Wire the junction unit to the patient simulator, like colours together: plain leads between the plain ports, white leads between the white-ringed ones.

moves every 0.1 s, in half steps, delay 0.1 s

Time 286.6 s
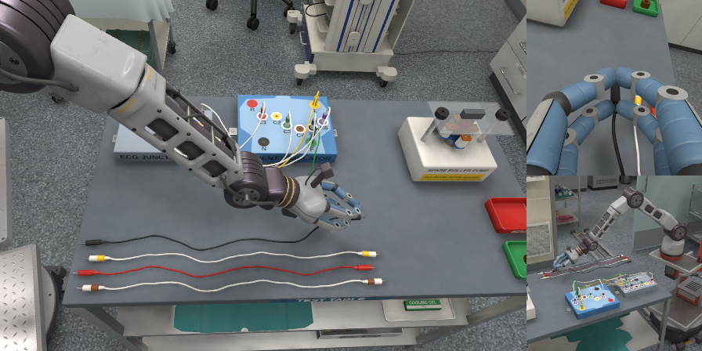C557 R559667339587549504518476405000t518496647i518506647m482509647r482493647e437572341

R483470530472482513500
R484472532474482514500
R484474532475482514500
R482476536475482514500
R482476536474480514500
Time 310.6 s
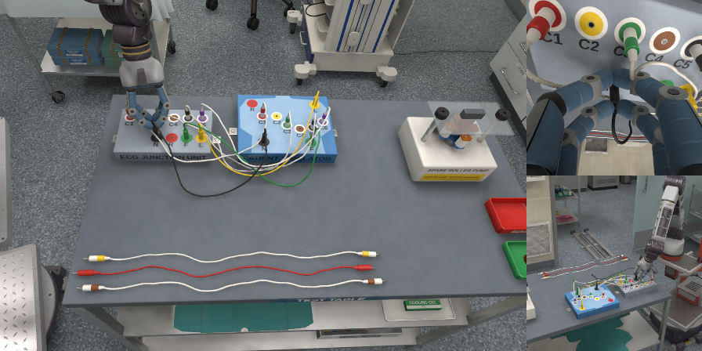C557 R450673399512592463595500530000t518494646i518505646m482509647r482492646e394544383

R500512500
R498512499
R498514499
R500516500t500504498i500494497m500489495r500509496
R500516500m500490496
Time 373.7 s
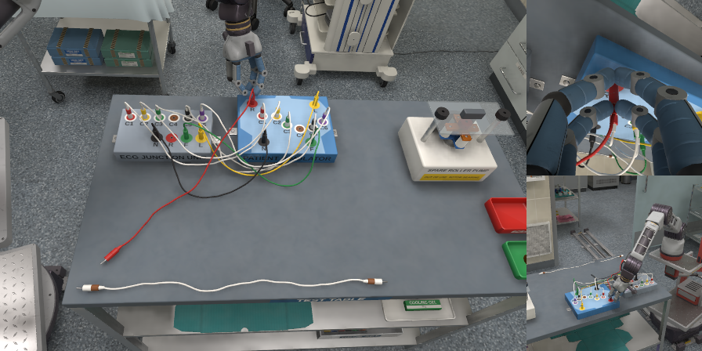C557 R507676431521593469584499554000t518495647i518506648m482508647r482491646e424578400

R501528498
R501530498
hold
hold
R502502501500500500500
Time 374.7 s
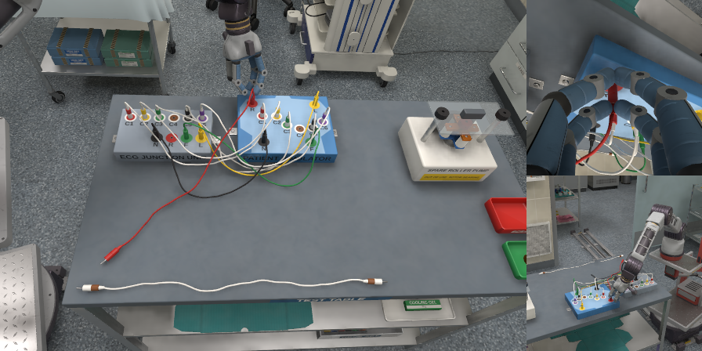C557 R507676431522592467585499553000t518495647i518506648m482507647r482490647e424578401

Rt500508496i500487494m500489495r500512495
Rt500509496i500486494m500487495r500513495
R500500500t500510495i500485493m500486494r500515494
Rt500511495i500483492m500485493r500516493
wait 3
Rt500507496i500488494m500489494r500512495
Rt500499498i500498497m500498497r500504498
Rt500492499i500507498m500506499r500496499
Rt500491500i500508500m500507500r500495500
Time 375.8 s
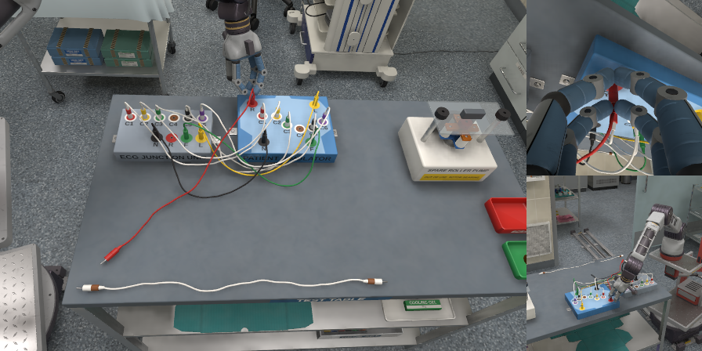C557 R507675431522592467585499553000t518494647i518506647m482508647r482491647e424578401

Rm500507501r500495500
hold
Ri500502500m500501500r500499500
hold
R493488506504498501500
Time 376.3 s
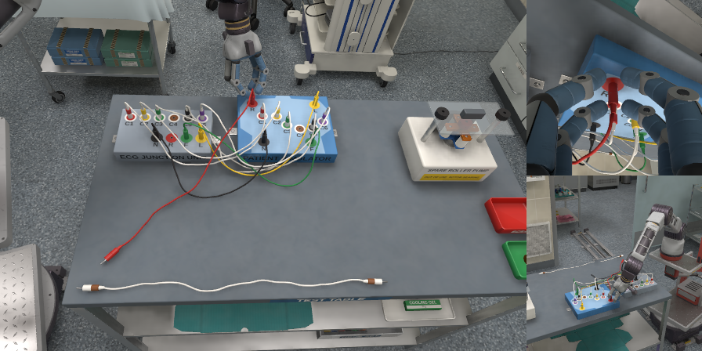C557 R507675431522592467585499553013t518485647i518514647m482515647r482485647e424578401

R483474511506494500500
R472450507502484501500
R464432499494474504500
R458432480488468510500
R457448461486468516500
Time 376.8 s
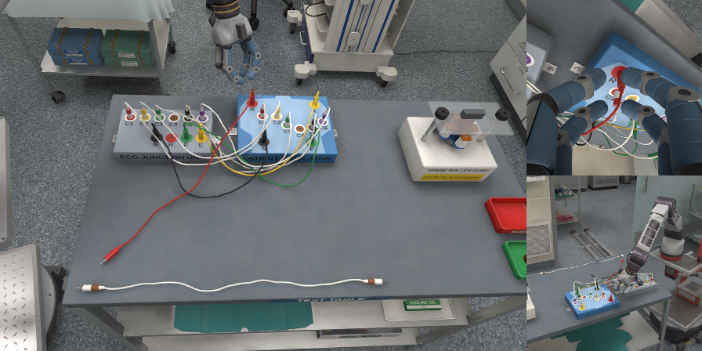C557 R501663432524592470576501565013t518485647i518515647m482515647r482485647e418569398

R459466444482472519500
R460480436482474519500
R460492434482474521500
R460494434483474523500
R462498435482476525500
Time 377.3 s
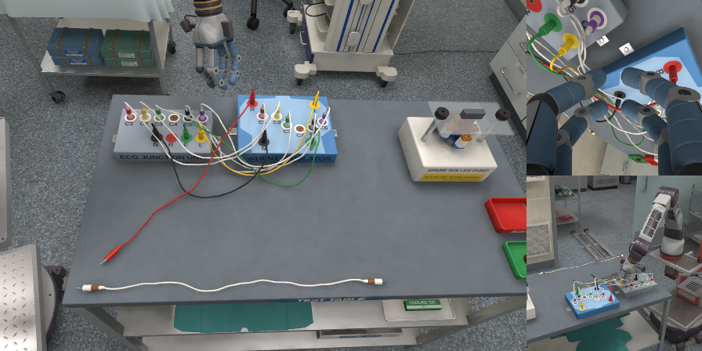C557 R489657415517590461553525581013t518485647i518515647m482515647r482485647e410558391

R461496432482476525500
R460498434484476526500
R461498432486476527500
R463500433486478527500
R465500434488478527500
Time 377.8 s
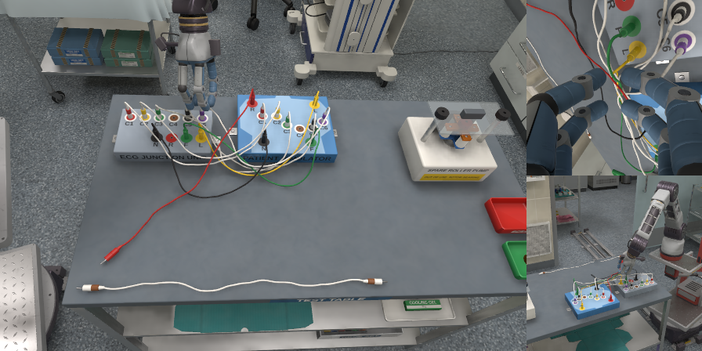C557 R478656396506586450524547585013t518485647i518515647m482515647r482485647e407552384

R462500435487478529500
R462500435488480532500
R465502434488480532500
R466502432491480531500
R463502433493482531500
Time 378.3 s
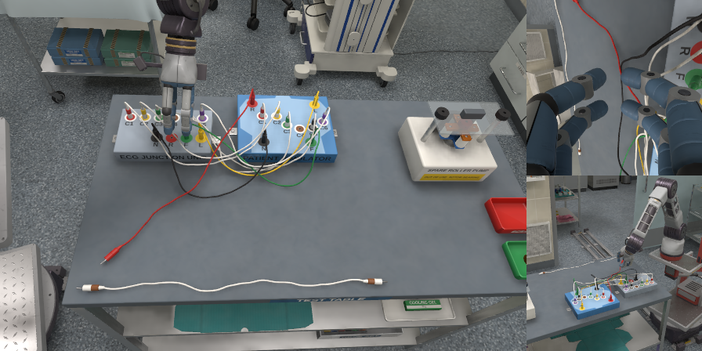C557 R468656377494580440492559580013t518485647i518515647m482515647r482485647e406549378

R463502433492484533500
R466504436493484536500
R468506437496484535500
R469508435496486535500
R468510437496488535500
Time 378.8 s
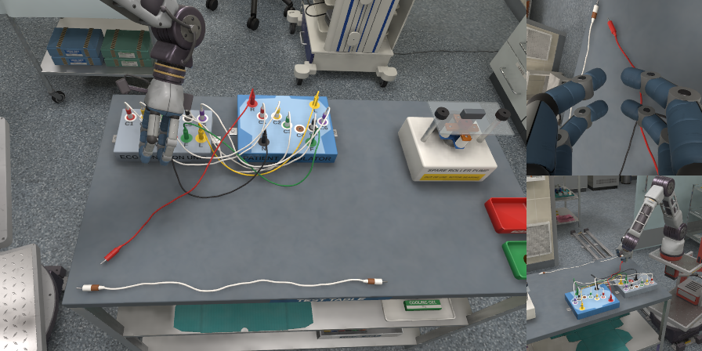C557 R458657359479572434461556573013t518485647i518515647m482515647r482485647e407548373

R469516439497488537500
R470518442499490538500
R475520446501490537500
R475524448501492537500
R476530450501494537500
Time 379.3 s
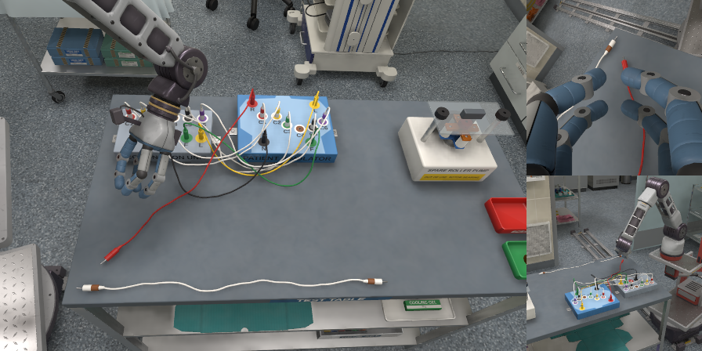C557 R450661342463561430437539567013t518485647i518515647m482515647r482485647e413551368

R479534454503494537500
R481536459505494538500
R484542462505494538500
R486558463504496536500
R483576464503500533500
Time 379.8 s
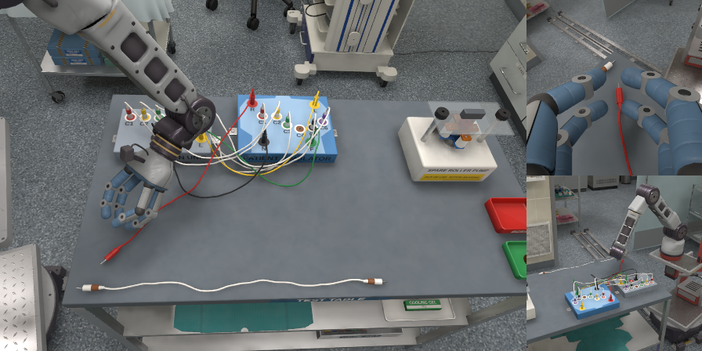C557 R444672330447547429424511564013t518485647i518515647m482515647r482485647e426561364

R486574474501502526500
R492558486499502515500
R496532494498502506500
hold
R500500500500500500500
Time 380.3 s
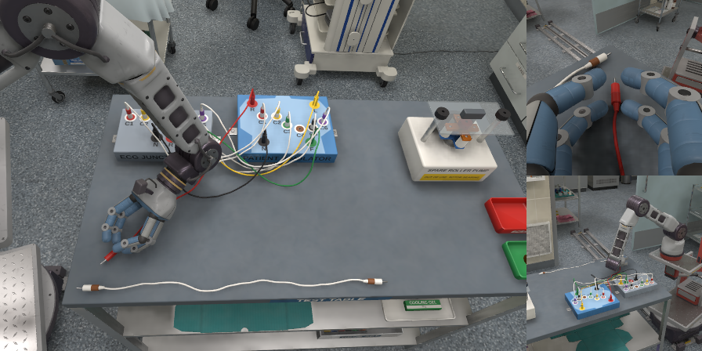C557 R441686325439537430424498565013t518485647i518515647m482515647r482485647e440577363

hold
hold
R498498499
R494494498499500497500
R492492499
R494498500499498497500
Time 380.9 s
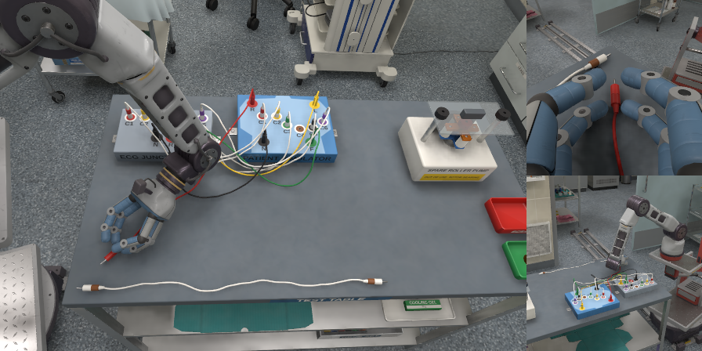C557 R441685325439537430424499565013t518485647i518515647m482515647r482485647e439576362

R498506499
R500510500500500500500
R500512500
R500512500
R500510500
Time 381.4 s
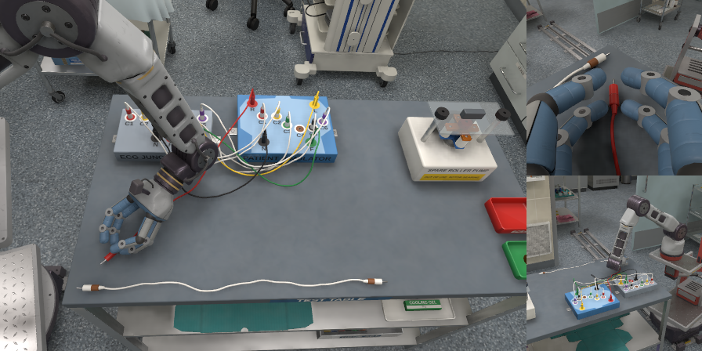C557 R440687325440537429424500565013t518485647i518515647m482515647r482485647e439577363

R500510500
R500500500
hold
hold
hold
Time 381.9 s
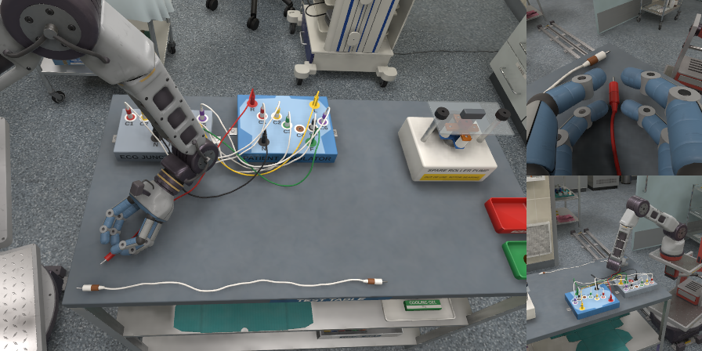C557 R440688325440537429424500565013t518485647i518515647m482514646r482485647e440578363

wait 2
Rt500503500i500497500m500498500r500503500
Rt500505500i500495500m500495500r500505500
Rt500505500i500495500
R500502500t500505500i500495500m500495500r500505500
Rt500505500i500495500m500495500r500505500
Rt500505500i500495500m500495500r500506500
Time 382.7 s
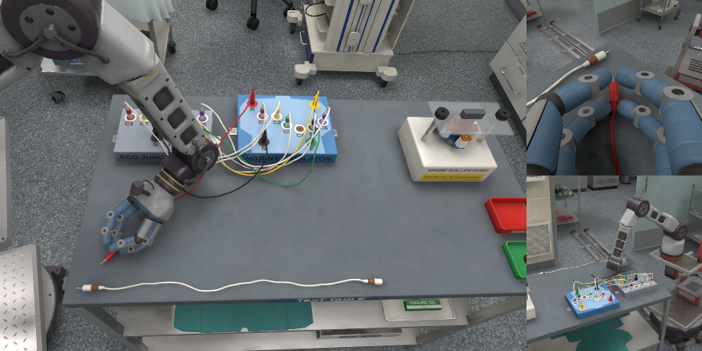C557 R440688325440537429424500565001t518492647i518509647m482510647r482489647e440578363

Rt500501499i500498499m500497499r500503499
Rt500504497i500493496m500493496r500508496
Rt500502498i500495497m500495497r500506497
Rt500504498i500494497m500493497r500508496
Rt500508497i500490495m500488495r500513494
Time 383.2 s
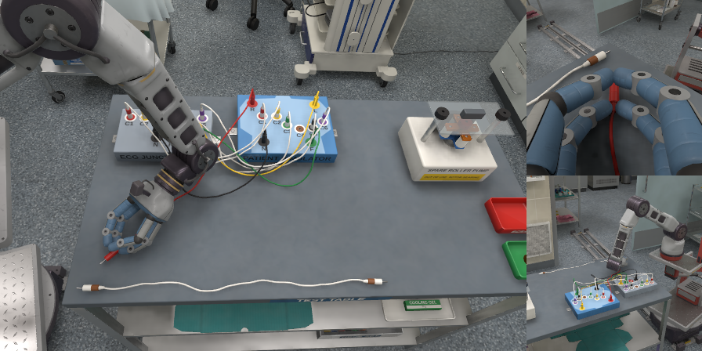C557 R440688325440537429424500565000t518493646i518506646m482508646r482490647e440578363

Rt500510496i500487494m500486494r500516493
Rt500509496
hold
R501494503501500498500
R502478505501498496500
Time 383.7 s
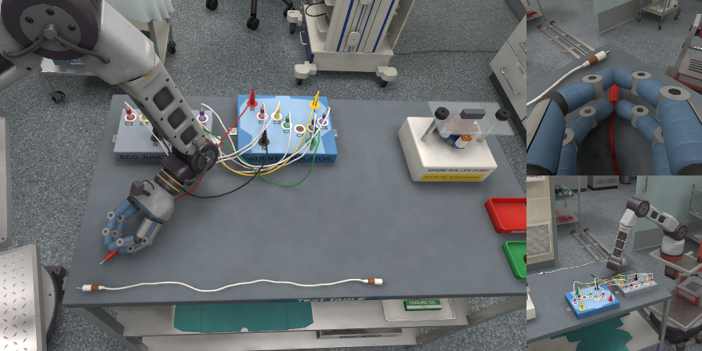C557 R440688325440537429424500565000t518495646i518506646m482508646r482491647e440578363

R504458512500498489500m500486494
R504442523498500478500
R505440527495504468500
R504452525491508467500
R502466522489510466500
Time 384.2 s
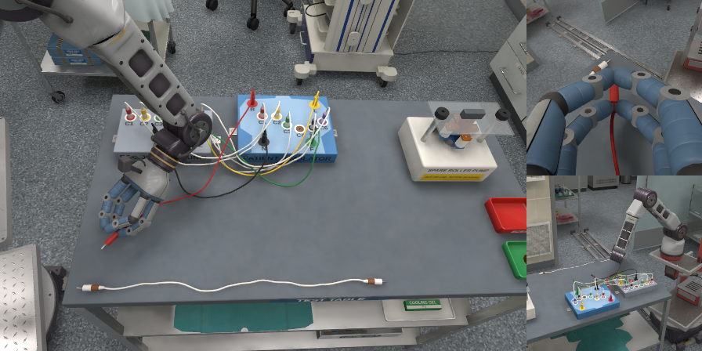C557 R442675330447547429426516565000t518495646i518506646m482508646r482491647e430565364

R500470523489512466500
R502472524491514467500
R504474525493514467500
R502474524494514466500
R501476526494516466500
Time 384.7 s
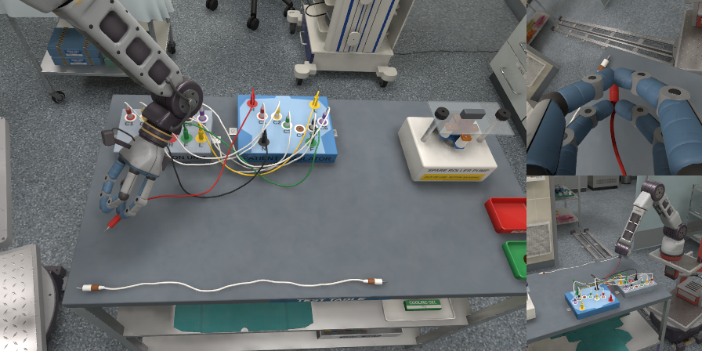C557 R442667337456557431444543571000t518495646i518506646m482508646r482491647e419555366

R502478529493516467500
R504478529493516467500
R504478529495516466500
R504480529495516466500
R503482531495518466500
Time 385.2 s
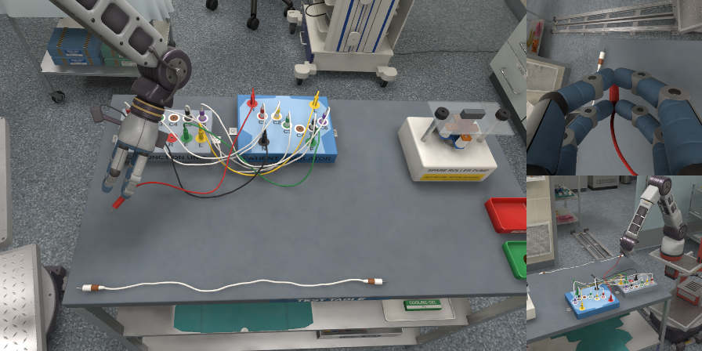C557 R443661345465566433473561575000t518495646i518506646m482508646r482491647e409547367

R505482532497518467500
R505482532499518468500
R506482534499520468500
R506482534500520470500
R509484533501520468500
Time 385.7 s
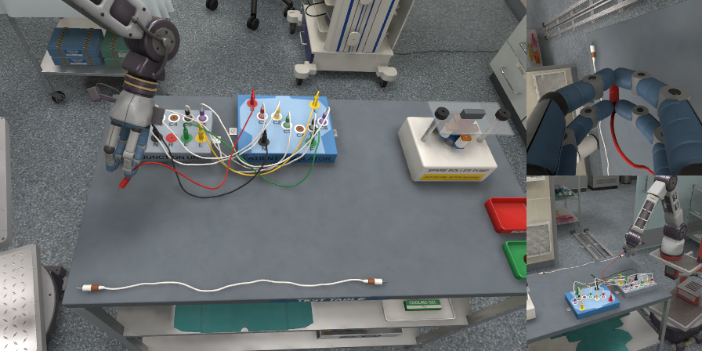C557 R445657354476574438506565575000t518495646i518506646m482508646r482491647e400542367

R508484535501522468500
R508484535503522469500
R508486535504522472500
R508486535504522472500
R510486536504524472500
